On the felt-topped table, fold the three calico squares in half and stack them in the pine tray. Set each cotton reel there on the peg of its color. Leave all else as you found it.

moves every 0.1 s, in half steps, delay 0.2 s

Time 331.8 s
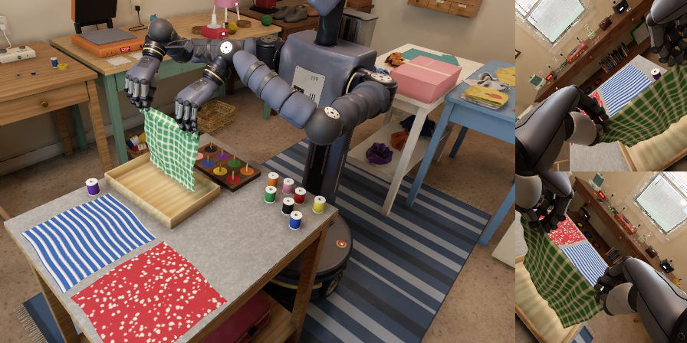C536 R426623492495599485470485406000t516547621i522559625m504557624r487554622l473557609e433616594 L460622466489599489570515570000t516457622i521444625m504445625r487449622l472447610e547606447

R510518515502498501500 L514518516e502484501
R508524510 L509524511e507486496
R503528505 L503530505e505492497
R498536499 L499536498
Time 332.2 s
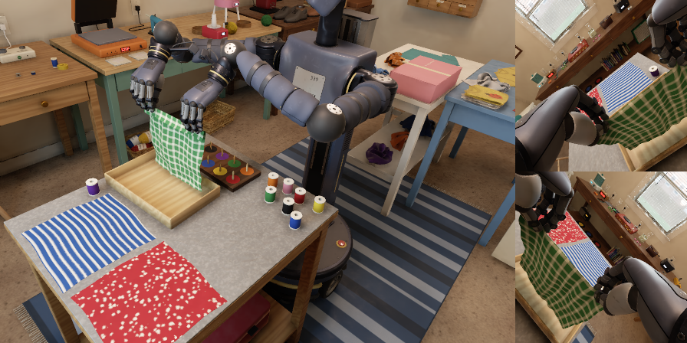C536 R429626496495599486471485405000t516547621i522559625m504557624r487554622l473557609e434617598 L463625470489599489569516571000t516457622i521444625m504445625r487449622l472447610e548604446

R494538492 L494538490
R488536484 L488536482
R483532477e499504487 L483532477
R480528474e498498483 L481528472
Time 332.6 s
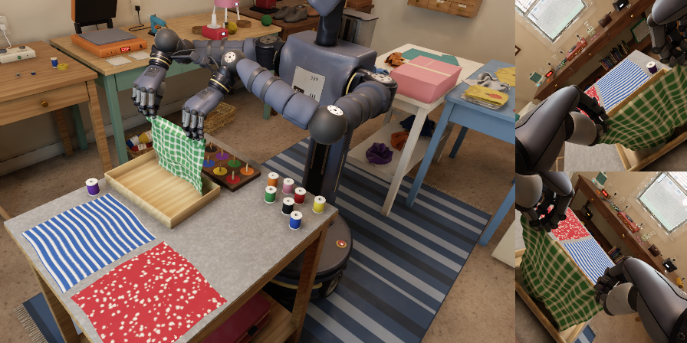C536 R428633495495599486471485405000t516547621i522559625m504557624r487554622l473557609e434621599 L462632470489599489569515571000t516457622i521444625m504445625r487449622l472447610e549607446

R478528473e499504481 L481528472
R478528473 L481528472
R480528474 L480528474
R480528474 L482528474
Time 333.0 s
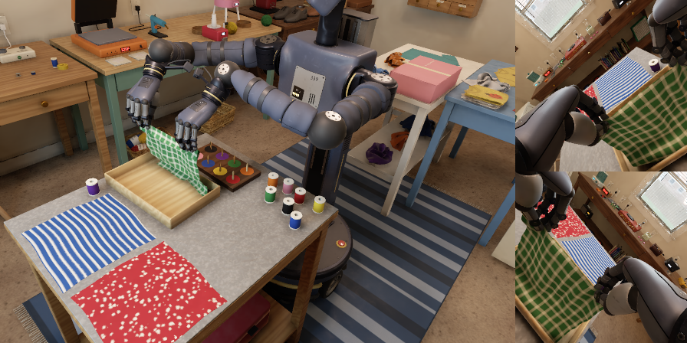C536 R424639490495599486471486405000t516547621i522559625m504557624r487554622l473557609e434622595 L458638464489599489569515571000t516457622i521444625m504445625r487449622l472447610e549610446

R480528476 L482526474
R480526476 L482526474
R482528476 L482528474
R482528476 L482530474
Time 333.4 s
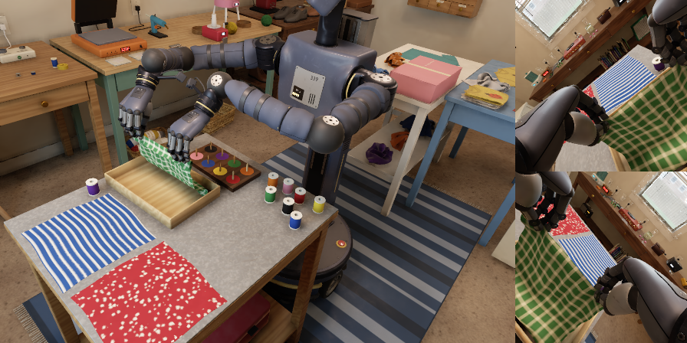C536 R420644485495599486471486405000t516547621i522559625m504557624r487554622l473557609e434624591 L454643459490599489569515571000t516457622i521444625m504445625r487449622l472447610e548612446

R482528476 L482530474
R482528476 L482530474
R482530476 L484528475e493498504
R482530476 L483528477e497500503
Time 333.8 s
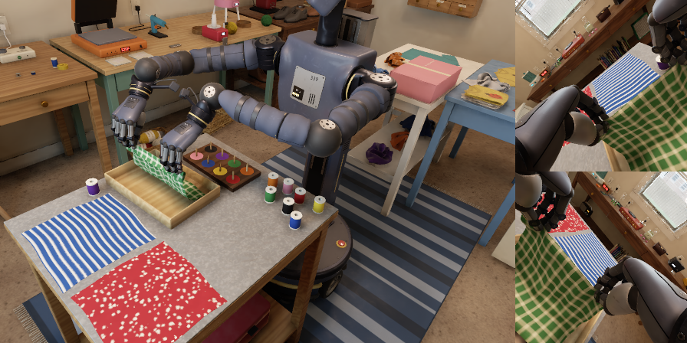C536 R416650479495599486471486405000t516547621i522559625m504557624r487554622l473557609e435627585 L449650453490599489569515571000t516457622i521444625m504445625r487449622l472447610e547616447

R483528479 L485526477
R486524482 L487524480
R488522484 L490522483
R489518487 L492518485
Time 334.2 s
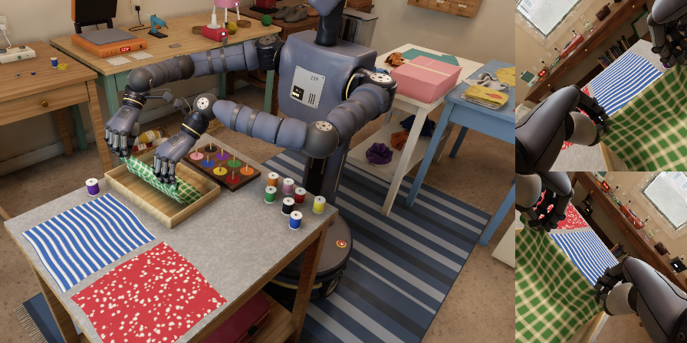C536 R412656474495599486471486405000t516547621i522559625m504557624r487554622l473557609e436629580 L446655448490599489569515571000t516457622i521444625m504445625r487449622l472447610e546618448

R491516489 L493514488
R492512492 L494512490
R495508495 L496510493
R497504497
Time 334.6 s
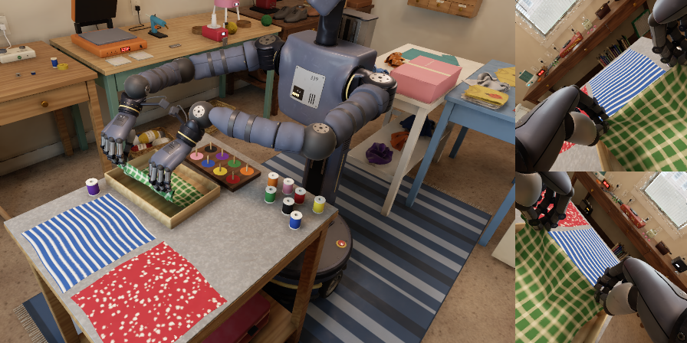C536 R410659471495599486471486405000t516547621i522559625m504557624r487554622l473557609e436630578 L444658446489599489569515571000t516457622i521444625m504445625r487449622l472447610e545619449

R498502499
hold
hold
hold
